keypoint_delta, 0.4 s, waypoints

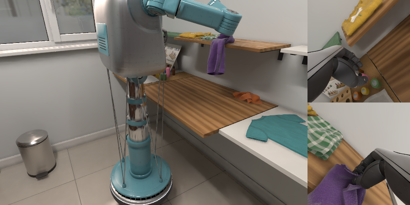R 454 121 1261, 24 96 13, 83 -27 48, 2, tips 10 30 124, 21 46 124, 3 49 127. L 62 195 1617, 0 100 0, -87 0 -50, 29, tips 15 -25 124, 21 -69 125, 4 -69 125. Base. Camera 1328, -1 41 91, 100 2 0

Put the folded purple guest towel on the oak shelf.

R527506515511497507503498502t510541481i496476486m502485490 L500500500t500501500i500499500m500500500
